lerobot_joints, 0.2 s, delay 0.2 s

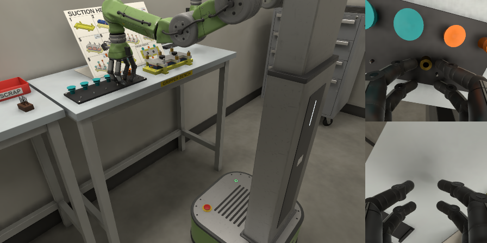R joints 9 10 56 43 126 140 -14, 573 -278 955, 0 0 -100, -64 77 0, 33, tips 19 -24 147, 18 25 147, -18 24 147, -18 -24 147. L joints 12 -21 71 52 133 129 -137, 469 281 884, -1 0 -100, 20 -98 0, 25, tips 18 20 147, 18 -21 146, -18 -21 147, -18 20 147. Torso joints 755. Base. Camera -378 822 1258, 60 -62 -51, -73 -69 -2
{"right_j1.pos": 9.4, "right_j2.pos": 9.8, "right_j3.pos": 56.3, "right_j4.pos": 43.3, "right_j5.pos": 125.9, "right_j6.pos": 140.3, "right_j7.pos": -13.5, "right_grip.pos": 26, "right_thumb_x.pos": 18.5, "right_thumb_y.pos": -24.5, "right_thumb_z.pos": 146.9, "right_index_x.pos": 18.4, "right_index_y.pos": 24.8, "right_index_z.pos": 146.8, "right_middle_x.pos": -18.4, "right_middle_y.pos": 24.0, "right_middle_z.pos": 146.8, "right_ring_x.pos": -18.4, "right_ring_y.pos": -24.0, "right_ring_z.pos": 146.6, "left_j1.pos": 12.2, "left_j2.pos": -21.1, "left_j3.pos": 71.4, "left_j4.pos": 52.5, "left_j5.pos": 133.5, "left_j6.pos": 129.4, "left_j7.pos": -137.3, "left_grip.pos": 20, "left_thumb_x.pos": 18.1, "left_thumb_y.pos": 20.4, "left_thumb_z.pos": 146.9, "left_index_x.pos": 18.4, "left_index_y.pos": -20.6, "left_index_z.pos": 146.2, "left_middle_x.pos": -18.4, "left_middle_y.pos": -20.7, "left_middle_z.pos": 146.7, "left_ring_x.pos": -18.4, "left_ring_y.pos": 20.2, "left_ring_z.pos": 146.8, "t1.pos": 755.0, "forward.pos": 0.0, "left.pos": 0.0, "turn_left.pos": 0.0}

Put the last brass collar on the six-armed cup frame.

{"right_j1.pos": 9.4, "right_j2.pos": 9.8, "right_j3.pos": 56.3, "right_j4.pos": 43.3, "right_j5.pos": 125.9, "right_j6.pos": 140.3, "right_j7.pos": -13.5, "right_grip.pos": 26, "right_thumb_x.pos": 18.6, "right_thumb_y.pos": -24.5, "right_thumb_z.pos": 147.0, "right_index_x.pos": 18.4, "right_index_y.pos": 24.7, "right_index_z.pos": 146.9, "right_middle_x.pos": -18.4, "right_middle_y.pos": 23.9, "right_middle_z.pos": 146.8, "right_ring_x.pos": -18.4, "right_ring_y.pos": -24.3, "right_ring_z.pos": 146.7, "left_j1.pos": 12.2, "left_j2.pos": -21.1, "left_j3.pos": 71.4, "left_j4.pos": 52.5, "left_j5.pos": 133.5, "left_j6.pos": 129.4, "left_j7.pos": -137.3, "left_grip.pos": 11, "left_thumb_x.pos": 18.1, "left_thumb_y.pos": 13.3, "left_thumb_z.pos": 147.0, "left_index_x.pos": 18.4, "left_index_y.pos": -15.1, "left_index_z.pos": 146.5, "left_middle_x.pos": -18.4, "left_middle_y.pos": -15.7, "left_middle_z.pos": 146.7, "left_ring_x.pos": -18.4, "left_ring_y.pos": 13.6, "left_ring_z.pos": 146.8, "t1.pos": 755.0, "forward.pos": -0.1, "left.pos": 0.0, "turn_left.pos": 0.0}
